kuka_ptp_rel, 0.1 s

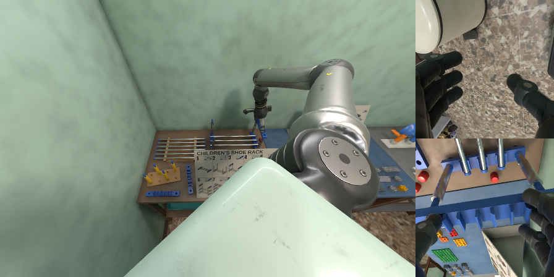R joints 101 79 -129 73 -73 -3 130, 350 -709 987, -19 -21 -96, 71 -71 2, 99, tips 0 -58 144, 23 49 147, 0 58 146, -23 48 147. L joints -7 12 -123 25 -12 -21 -108, -193 316 524, -32 25 -91, 50 -77 -39, 50, tips 0 34 145, 23 -33 147, 0 -33 147, -23 -33 147. Torso joints 896. Base. Head -41 52. Camera 108 -53 1616, 47 -41 -78, -66 -75 0

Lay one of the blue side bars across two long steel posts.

R: PTP_REL {A1 -2.76, A2 -0.15, A3 2.46, A4 -0.51, A5 0.36, A6 -0.22, A7 -0.14}
R: GRIP(83.8)
L: PTP_REL {A1 0.11, A2 0.18, A3 -0.03, A4 0.44, A5 -0.01, A6 -0.22, A7 0.05}
L: GRIP(50.0)
